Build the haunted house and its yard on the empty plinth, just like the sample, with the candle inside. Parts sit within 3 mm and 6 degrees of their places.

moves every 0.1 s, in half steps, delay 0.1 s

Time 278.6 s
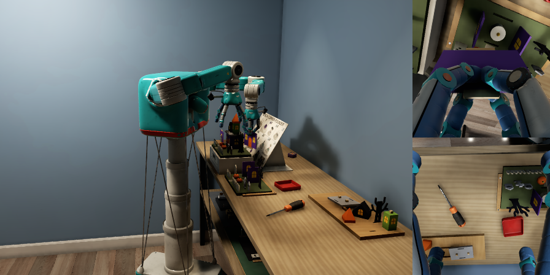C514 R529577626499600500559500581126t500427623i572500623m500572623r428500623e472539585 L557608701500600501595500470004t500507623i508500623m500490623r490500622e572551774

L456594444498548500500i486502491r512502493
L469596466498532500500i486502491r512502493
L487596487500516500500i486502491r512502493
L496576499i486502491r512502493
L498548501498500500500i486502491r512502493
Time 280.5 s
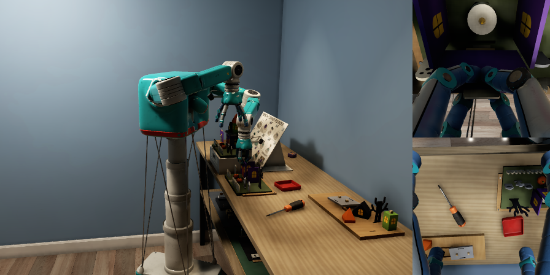C514 R529577625499600500559500581126t500427623i572500623m500572623r428500623e472539585 L549640691500600500582500442004t500507623i508500623m500490623r490500622e564571760

L500498500i486502491r512502493
Li486502492r512502494
L500500500i486502492r512502494
L506502499498498500500i486502492r512502494
L508502500i486502491r512502493
Li486502491r512502493
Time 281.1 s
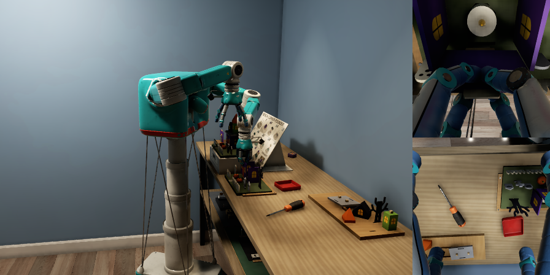C514 R529577625499600500559500581126t500427623i572500623m500572623r428500623e472539585 L550640691500600499582499443004t500507623i508500623m500490623r490500622e564571761

Li486502491r512502493
Li486502491r512503493
Li486502491r512503493
Li486503492r512503494
Li486503492r512503494
L500498500i486503492r512503494
L498502500500502500500i486503491r512503493
L498506501i486503491r512503493
L498506501i486503492r512503493
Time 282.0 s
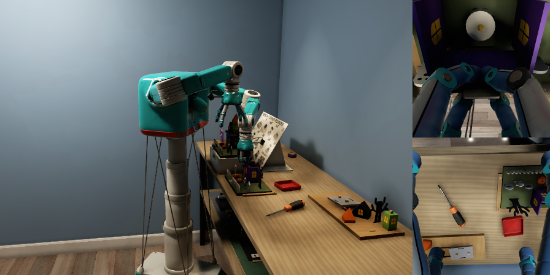C514 R529577625499600500559500581126t500427623i572500623m500572623r428500623e472539585 L551641691500600499582499443004t500507623i508500623m500490623r490500623e564571761

L498506501i486503492r512503493
L498508500i486503492r512503493
L498510500t500489494i486503491m500513493r512503493
L498508501i486503491r512503493
L498508501i486503491r512503493
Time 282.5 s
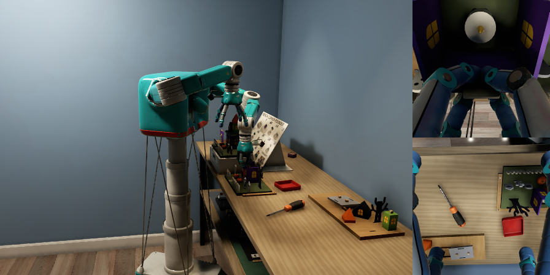C514 R529577625499600500559500581126t500427623i572500623m500572623r428500623e472539585 L551644691500600499582499442004t500507623i508500623m500490623r490500622e563573760

L500506502i486503491r512503493
L500504500i486503491r512503493
Li486503492r512503494
L498500500i486503492r512503494
Li486503492r512503494
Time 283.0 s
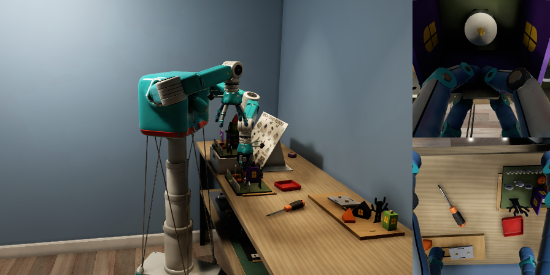C514 R529577626500600500559500581126t500427623i572500623m500572623r428500623e472539585 L551645691500600499582499442004t500507623i508500623m500490623r490500622e563574761

Li486503491r512503493
Lt500495497i493501496m500507497r506501497
Lt500499500i499500500m500501500r501500500
Lt500502500i501500500m500499500r499500500
Lt500503500i503500500m500497500r497500500
Lt500504499i504500499m500496499r496500499
Lt500508500i507500500m500493500r493500500
Lt500507500i507500500m500494500r493500501
Lm500497500r496500501
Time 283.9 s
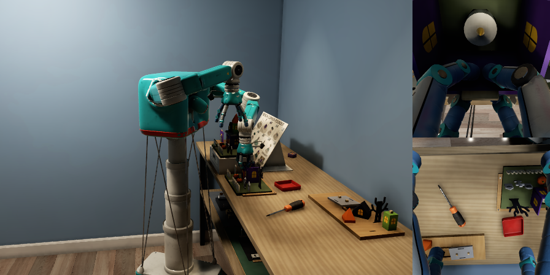C514 R529577625499600500559500581126t500427623i572500623m500572623r428500623e472539585 L551646691500600499582499442014t500512623i512500622m500486623r486500622e563574760

Lt500501500i502500500r500500501
Lm500501500
L500484502
L500462502
L504438509500494500500t500503500i503500500m500497500r498500500
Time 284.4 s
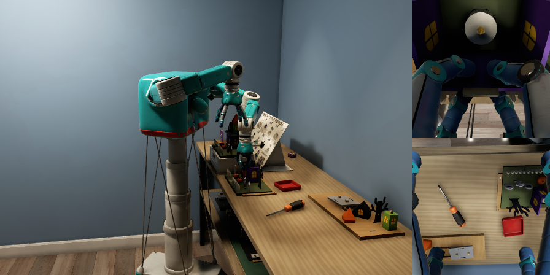C514 R529577625499600500559500581126t500427623i572500623m500572623r428500623e472539585 L551644691500600499582499442020t500517623i517500623m500483623r483500623e563573761

L513420522500482500500m500497500e526452529
L525408543500466500500
L534404564500450500500
L539402579500442500500
L535404586502440500500
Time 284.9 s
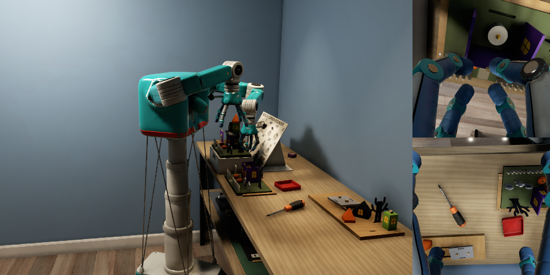C514 R529577625499600500559500581126t500427623i572500623m500572623r428500623e472540585 L557621702501600499595499469026t500520623i520500623m500480623r481500623e570561771

L530412589502440500500
L525428592500440500500
L520450597500440500500
L514468604502440500500
Re500500500 L511478610502440500500e483476607
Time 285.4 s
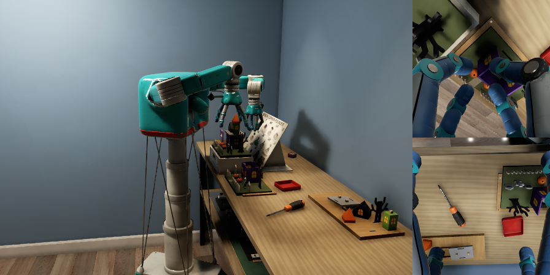C514 R529577625499600500559500581126t500427623i572500623m500572623r428500623e472540585 L565602727501600499597499525026t500520623i520500623m500480623r481500623e573550797

L507480611502440500500
L501482617500438502500
L496484620500440502500
L491492623502442500500
L486506628502440500500
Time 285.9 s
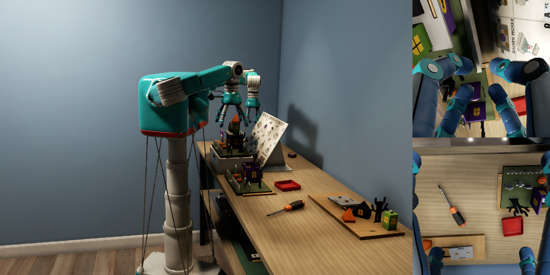C514 R529577626499600500559500581126t500427623i572500623m500572623r428500623e472540585 L566598759500600500568500574026t500520623i520500623m500480623r481500623e564544828

L482518627500442500500
L478526628500444500500
L476528628502446500500
L472530627502448500500
L470530625500450500500
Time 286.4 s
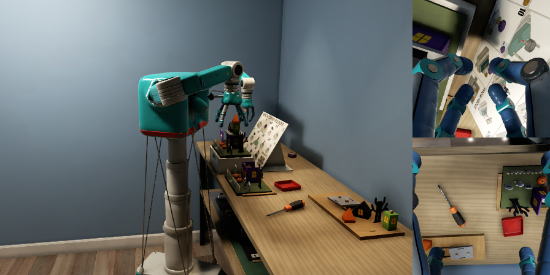C514 R529577626499600500559500581126t500427623i572500623m500572623r428500623e472540585 L561605794500600500521500598026t500520623i520500623m500480623r481500624e536535857

L466530626500450500500
L464530625502452500500
L464530623502454500500e416450498
L463532623500456498500e430462493
L461532622500456498500
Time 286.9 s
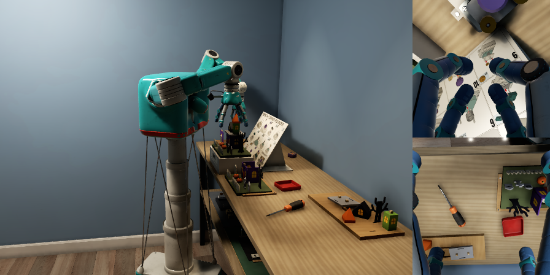C514 R529577625499600500559500581126t500427623i572500623m500572623r428500623e472540585 L552615828500600500475500597026t500520623i520500623m500480623r481500623e508518862

L456530623502456500500
L455530621502458500500
L455530619500460500500
L453532620500460500500
L453530618502460500500
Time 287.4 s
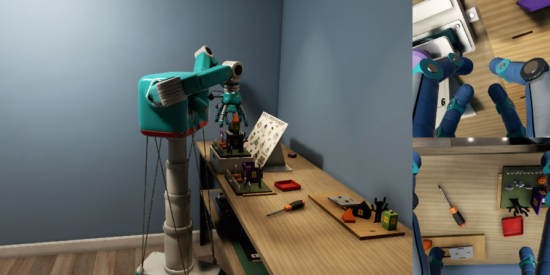C514 R529577625500600500559500581126t500427623i572500623m500572623r428500623e472540585 L541624861500600500439500579026t500520623i520500623m500480623r481500624e497512860

L453528610502462500500
L459524593500470500500
L471518571500478500500
L482510543500486500500
L492502517
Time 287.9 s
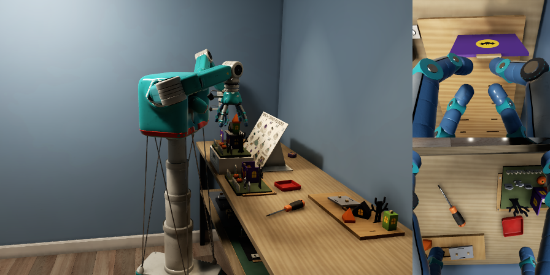C514 R529577626500600500559500581126t500427623i572500623m500572623r428500623e472540585 L531631886500600500419500559026t500520623i520500623m500480623r481500624e497517863

hold
hold
hold
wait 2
L500500498
hold
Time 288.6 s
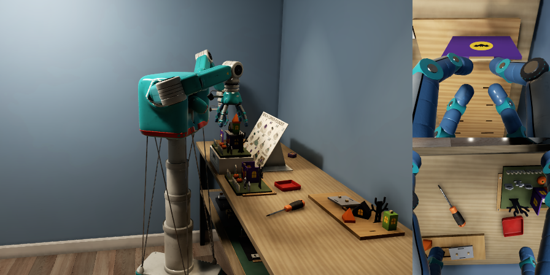C514 R529577626500600500559500581126t500427623i572500623m500572623r428500623e472540585 L530631887500600500418500558026t500520623i520500623m500480623r481500624e497517863

hold
hold
L498522501
L497544503
L500552502
L500548500
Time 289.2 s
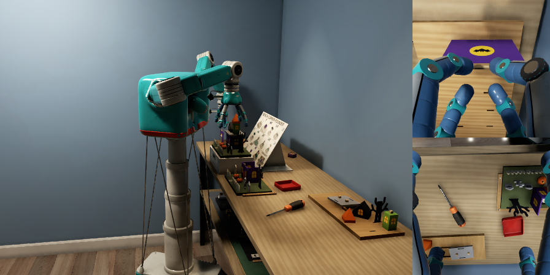C514 R529577625500600500559500581126t500427623i572500623m500572623r428500623e472540585 L530636887500600500418500558026t500520623i520500623m500480623r481500624e501520864

L498538500
L498524500
L500512502
hold
hold
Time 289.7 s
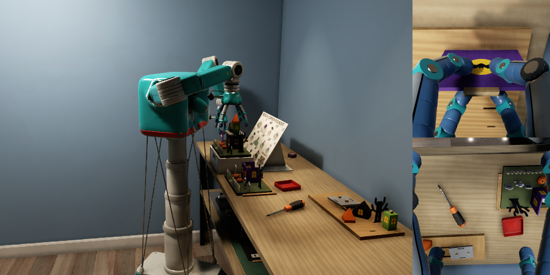C514 R529577626500600500559500581126t500427623i572500623m500572623r428500623e472540585 L530646887500600500418500558026t500520623i520500623m500480623r481500624e508527865

hold
Lt500495500i496500500m500505500r506500500
L498498500
Lt500495500i496500500m500505500r506500500
Lt500495500i496500500m500505500r506500499
Lt500495500i496500500m500505500r506500499
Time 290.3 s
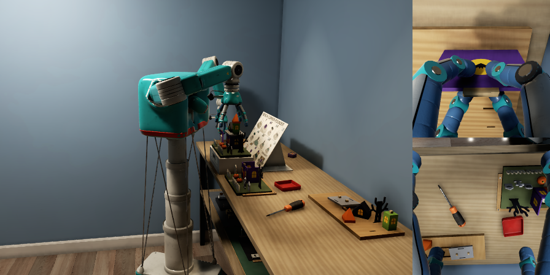C514 R529577626500600500559500581126t500427623i572500623m500572623r428500623e472540585 L530646887500600500418500558017t500515623i516500623m500485623r486500624e508527865

Lt500495500i496500500m500505500r506500500
Lt500495500i495500500m500505500r505500500
Lt500500499i495500500m500505500r500500499
Li495500500m500506500r499500499
Lt500496498i497500499m500504498r506500498
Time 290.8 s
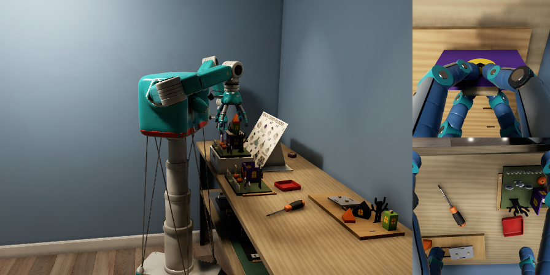C514 R529577626500600500559500581126t500427623i572500623m500572623r428500623e472540585 L530646887500600500418500558008t500511624i511500624m500490624r490500624e508527865

Lt500491497i493500496m500508495r512500495
Lt500487495i487500492m500513491r517500492
L500486498t500488494i486500491m500515490r517500490
L500464498
L508442485500506500500
L519426465500514500500m500514492
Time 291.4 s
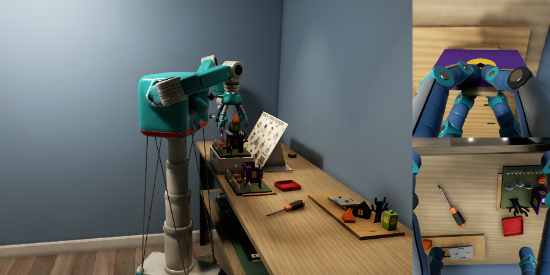C514 R529577626499600500559500581126t500427623i572500623m500572623r428500623e472540585 L531643887500600500419500558004t500509623i509500622m500492623r492500623e505524865

L534418442500524500500
L545416422500534500500
L548416411500538500500
L545416406500542500500
L542422401498546500500
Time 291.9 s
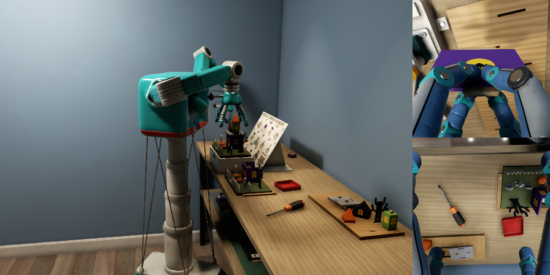C514 R529577626499600500559500581126t500427623i572500623m500572623r428500623e472540585 L540621870500600500435499576004t500509623i509500622m500492623r492500623e494512860

L543432395498550500500
L542444391498554500500
L539452390498558500500
L534460393500560500500
L529462396500560502500
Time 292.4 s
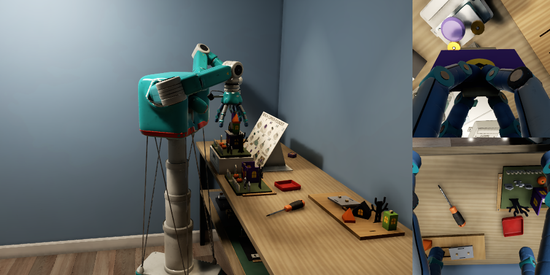C514 R529577626500600500559500581126t500427623i572500623m500572623r428500623e472540585 L551604841500600501479500598004t500509623i509500622m500492623r492500623e493509858

L528464398498560501500
L530466402498560500500
L529466406498562500500
L529464406498562501500
L529466404500560502500
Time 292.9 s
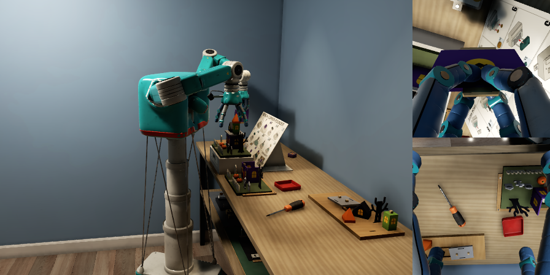C514 R529577626500600500559500581126t500427623i572500623m500572623r428500623e472540585 L558594814500600501536499593004t500509623i509500622m500492623r492500623e509518862

L529472404500558500500
L532478401498560500500i488501493m499514492r516501491e616558464
L533488397498560500500i488501493m499514492r516501491
L532496392500560500500i488501493m499514492r516501491
L530500384500560500500i488501493m499514492r516501491
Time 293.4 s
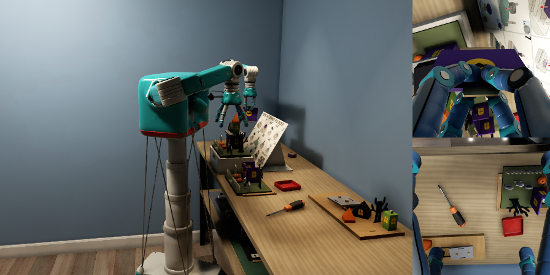C514 R529577626500600500559500581126t500427623i572500623m500572623r428500623e472540585 L567588787500600500581500559004t500509623i509500622m500492623r492500623e539534854

L527506377500560500500i488501493m499514492r516501491
L523520376500558500500i488501493m498514492r516501491
L517534377498552500500i488501493m498514492r516501491e572540388
L512548380498548500500i488501493m498514492r516501491e556538388
L508556381498546500500i488501493m498514492r516501491
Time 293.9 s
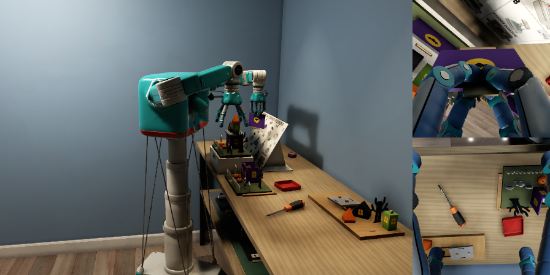C514 R529577625499600500559500581126t500427623i572500623m500572623r428500623e472539585 L574592755500600501600500509004t500509623i509500622m500492623r492500624e565547826

L502558381500544500500i488501493m498514492r516501491
L497554382498540500500i488501493m498514492r516501491
L493556383498538500500i488502493m498514492r516502491
L487556384498538500500i488502493m498514492r516502490
L483554383498536500500i488502493m498514492r516502490
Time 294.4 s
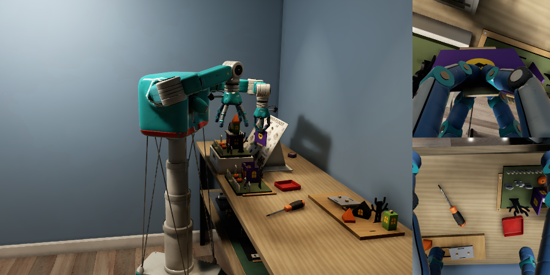C514 R529577626500600500559500581126t500427623i572500623m500572623r428500623e472540585 L575608722500600501595501469004t500509623i509500622m500492623r492500624e573557794

L479554390498534500500i488502493m498514492r516502490
L479552407499528498500i488502493m498513492r516502491
L483564434499520498500i488502493m498513492r516502491
L489580467500510500500i488502493m498513492r516502491
L496578491i488502493m498513492r516502490
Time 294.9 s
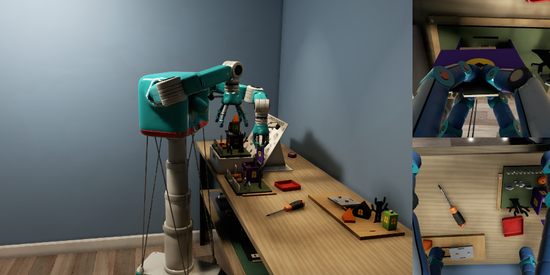C514 R529577625500600500559500581126t500427623i572500623m500572623r428500623e472540585 L570625695500600501582500443004t500509623i509500622m500492623r492500624e568566767

L498560500i488502493m498513492r516502490
L498534501i488502493m498513492r516502490
L498518501i488502493m498513492r516502490
L498508501i488502493m498513492r516502490
L498502501i488502493m498513492r516502490
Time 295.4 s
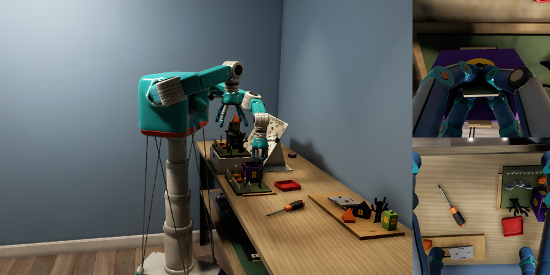C514 R529577625500600500559500581126t500427623i572500623m500572623r428500623e472540585 L570639694500600501582501442004t500509623i509500622m500492623r492500623e565574765

L500500502i488502493m498513492r516502490
Li488502493m498513492r516502490
Li488502493m498513492r516502490
L498496500i488502493m498513492r516502490
Lt499489493i488502493m498513492r516502490
Lt499489493i488502493m498513492r516502490
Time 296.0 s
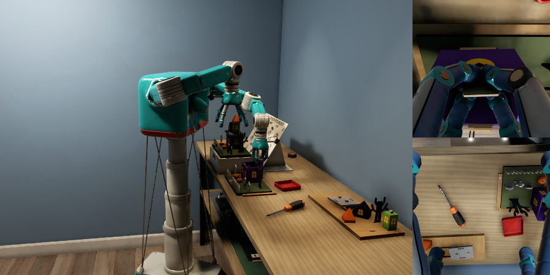C514 R529577625499600500559500581126t500427623i572500623m500572623r428500623e472540585 L570640694500600500582500442004t500509623i509500622m500492623r492500623e565574765

Li488502493m498513492r516502490
Lt499489494i488502493m498513492r516502490
Lt499489494i488502493m498513492r516502490
Lt499489494i488502493m498513492r516502490
Lt499489494i488502493m498513493r516502490
Lt499489494i488502493m498513493r516502490
Lt499489494i488502493m498513493r516502490
Lt499489494i488502493m498513492r516502490
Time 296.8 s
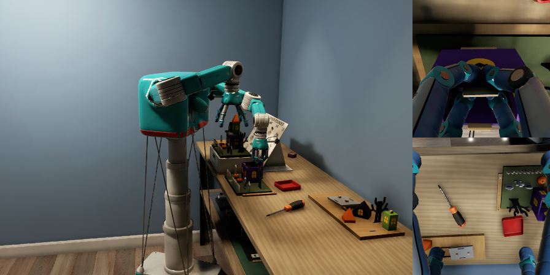C514 R529577625499600500559500581126t500427623i572500623m500572623r428500623e472540585 L570640694500600500582500442004t500509623i509500622m500492623r492500623e565574765

Lt499489494i488502493m498513492r516502490
Lt499489494i488502493m498513492r516502490
L498496501t499489494i488502493m498513493r516502490
Lt499489494i488502493m498513493r516502490
Lt499489494i488502493m498512493r516502490
Lt499489494i488502493m498513492r516502490
Lt499489494i488502493m497513492r516502490
L498498501i488502493m497513492r516502490
L492500500496500499500t499489494i488502493m497512493r516502490
L486502499494500499500t499489494i488502493m497512493r516502490
L490500500494500499500t499489494i489502493m497512493r516502490
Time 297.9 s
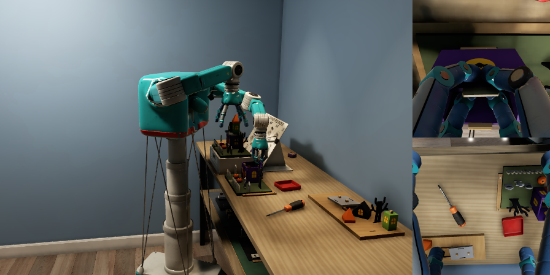C514 R529577625499600500559500581126t500427623i572500623m500572623r428500623e472540585 L569640694500600499582500442004t500509623i509500622m500492623r492500623e565574766

Lt499489494i489502493m497512493r516502490
L498498500t499489494i488502493m497512493r516502490
Lt499489494i488502494m497512493r516502491
Lt499489494i489503494m497512493r516502491
Lt499489494i488503494m497512493r516503491
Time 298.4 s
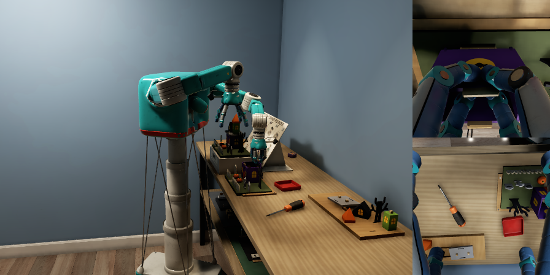C514 R529577625499600500559500581126t500427623i572500623m500572623r428500623e472540585 L568641693500600497582498442004t500509623i509500622m500492623r492500623e565575767

Lt499489494i488503493m497512493r516503490
Lt499489494i488503493m497512493r516503490
Lt499489494i488503493m497512493r516503490
Lt499489494i489503493m497512493r516503490
L498498501t499489494i489503493m497512493r516503490
L498500501t499489494i489503493m497512493r516503490e502496500
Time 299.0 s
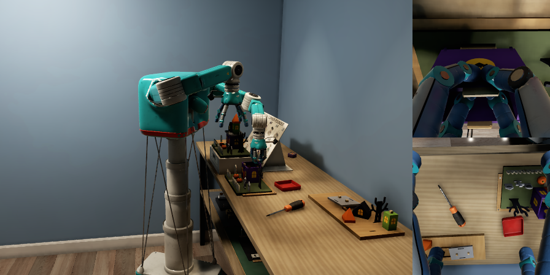C514 R529577625499600500559500581126t500427623i572500623m500572623r428500623e472540585 L568641693500600497582498442004t500509623i509500622m500492623r492500623e565575767

L500504502t499489494i489503494m497512493r516503490e502496500
L500506500t499489494i489503494m497512493r516503490
L498508500t499489494i489503494m497512493r516503490
L498508500t499489494i489503494m497512493r516503490
L500508502t499489494i489503494m497512493r516503490
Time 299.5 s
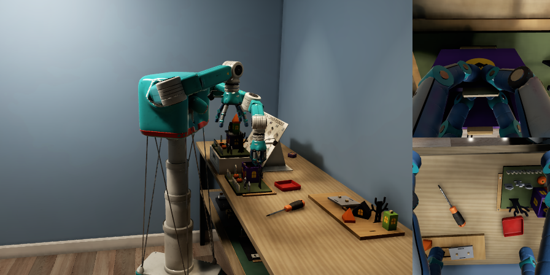C514 R529577625499600500559500581126t500427623i572500623m500572623r428500623e472540585 L568643693500600497582498442004t500509623i510500622m500492623r492500623e565575766

L498508501t499489494i489503494m497512493r516503490
L498508501t499489494i489503494m497512493r516503490
L498506501t499489494i489503494m497512493r516503490
Lt499489494i489503494m497512493r516503490
Lt499489494i489503494m497512493r516503490
Lt499489494i489503494m497512493r516503490
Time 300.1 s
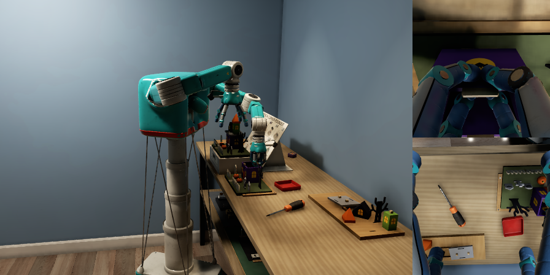C514 R529577626500600500559500581126t500427623i572500623m500572623r428500623e472540585 L568645693501600497582498442004t500509623i510500622m500492623r492500623e564577766

Lt499489494i489503494m497512493r516503490
Lt499489494i489503494m497512493r516503490 E498500
Lt499489494i489503494m497512493r516503490 E484500
Lt499489494i489503494m497512493r516503490 E459500
Lt499489494i489503494m497512493r516503490 E427500
Lt499489494i489503494m497512493r516503490 E396500
Lt499489494i489503494m497512493r516503490 E371500
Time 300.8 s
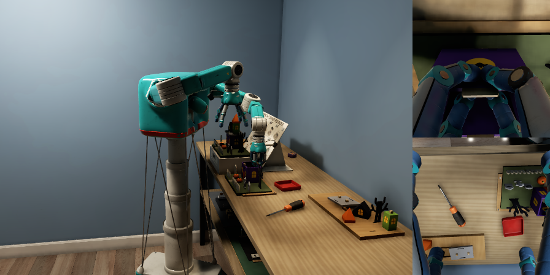C514 R529577626499600500559500581126t500427623i572500623m500572623r428500623e472540585 L568645693501600497582498442004t500509623i510500622m500492623r492500623e564577766

Lt499489494i489503494m497512493r516503490 E353500
Lt499489494i489503494m497512493r516503490 E344500
Lt499489494i489503494m497512493r516503490 E345500
Lt499489494i489503494m497512493r516503490 E355500
Lt499489494i489503494m497512493r516503490 E375500
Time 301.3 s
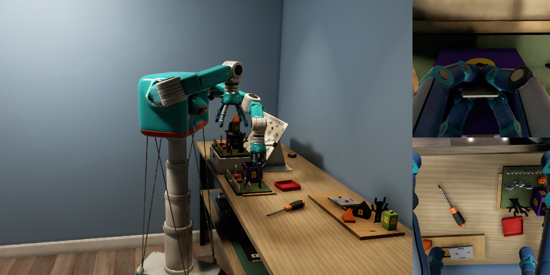C514 R529577626500600500559500581126t500427623i572500623m500572623r428500623e472540585 L568645693501600497582498442004t500509623i510500622m500492623r492500623e564577766

Lt499489494i489503494m497512493r516503490 E402500
Lt499489494i489503494m497512493r516503490 E435500
Lt499489494i489503494m497512493r516503490
Lt499489494i489503494m497512493r516503490
Lt499489494i489503494m497512493r516503490
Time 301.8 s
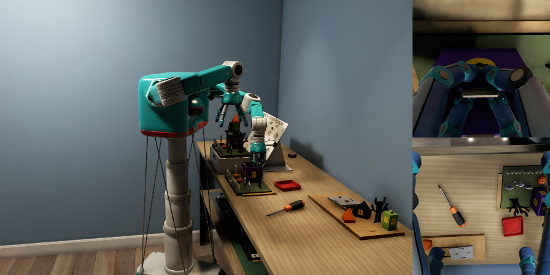C514 R529577626500600500559500581126t500427623i572500623m500572623r428500623e472540585 L568645693501600497582498442004t500509623i510500622m500492623r492500623e564577766

Lt499489494i489503494m497512493r516503490
Lt499489494i489503494m497512493r516503490
Lt499489494i489503494m497512493r516503490
Lt499489494i489504494m497512493r516503490
Lt500494497i494502497m498506497r508502496
Lt500499500i499500500m500501500r501500500
Lt500502500i502500500m500499500r499500500
Lt500503500i503500500m500497500r498500500
Lt500504499i504500499m500496499r496500499
Lt500506499i507500500m500493499r492500499
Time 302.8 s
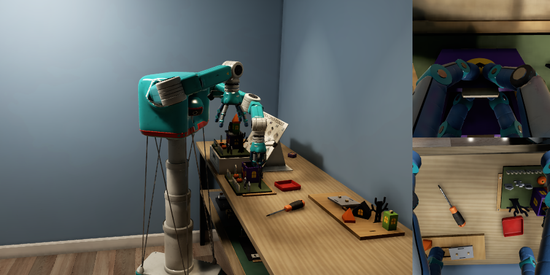C514 R529577625499600500559500581126t500427623i572500623m500572623r428500623e472540585 L568645693501600497582498442009t500512624i512500623m500489623r490500624e564577766

Lt500506499i507500500m500494500r492500499
Lt500503500i504500501r495500500
Li500500501
hold
R493500495500502500500 L500484500
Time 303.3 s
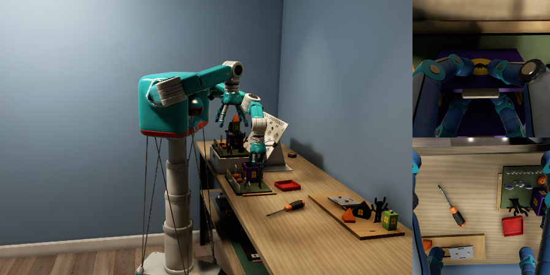C514 R529577625499600500559500581126t500427623i572500623m500572623r428500623e472540585 L568646693500600497582498442020t500517623i518500623m500483623r483500623e564577766

R486506486500504500500 L500462500
R479510481500504500500 L501440509500498500500
R479510481500504500500 L501426526500494500500
R485506488500504500500 L504418551500486500500
R491502495 L508414578500480500500
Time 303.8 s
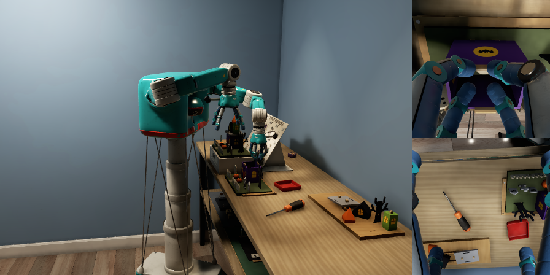C514 R525579621499600500562500579126t500427623i572500623m500572623r428500623e466540584 L568632697501600497584498445020t500517623i517500623m500483623r483500623e567571770

L510414596502476501500
L511416601502474501500
L512416601502474501500
L512418601502474501500
L511420605502474501500
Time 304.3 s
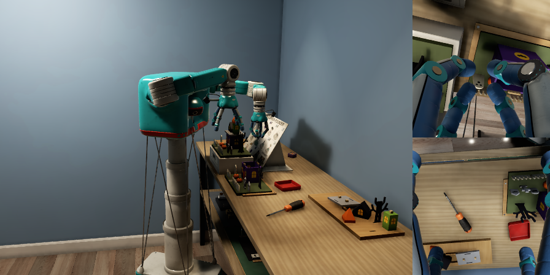C514 R525580621499600500562500578126t500427623i572500623m500572623r428500623e465540583 L572610723501600497594498466020t500517623i517500623m500483623r483500623e573560795

L511424605504474501500
L511424605503474503500e477448594
L511422605501472503500e466442594
L512424603502474501500
L511426599502476501500
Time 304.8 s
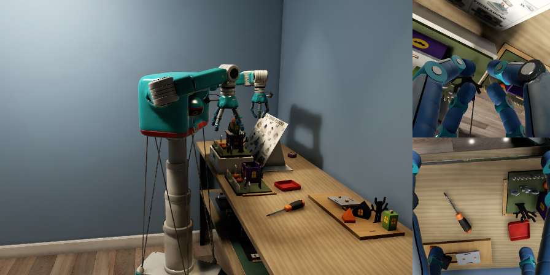C514 R525580621499600500562500578126t500427623i572500623m500572623r428500623e465540583 L575589752501600499600499491020t500517623i517500623m500483623r483500623e567546822

L508438585502478501500
L506456562502484501500
L505472538502490501500
R500498500 L501486513
hold
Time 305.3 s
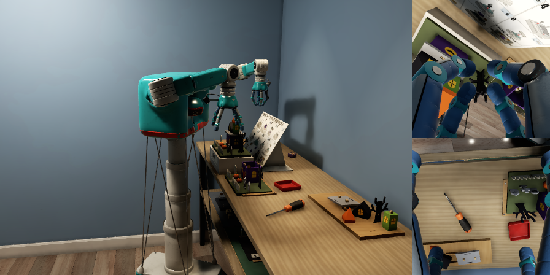C514 R525580621499600500562500578126t500427623i572500623m500572623r428500623e465540583 L578577769501600500600499506020t500517623i517500623m500483623r483500623e557537838

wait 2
Ri502500499r498500499
Ri508500496r492500496
Ri516500491r484500491
Ri516500491r484500491
Ri514500491r486500491 L499498502
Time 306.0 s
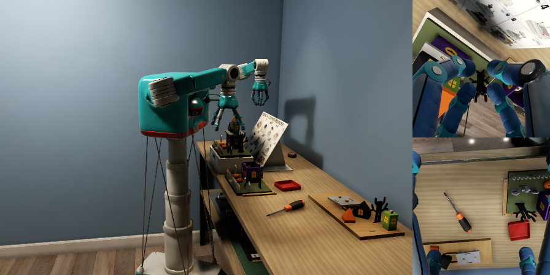C514 R525580621499600500562500578126t500427623i579500620m500572623r421500620e465540583 L578577769500600500600500506020t500517623i517500623m500483623r483500623e557537838

Ri510500493r490500493
Ri508500494r492500494
hold
hold
B500500501
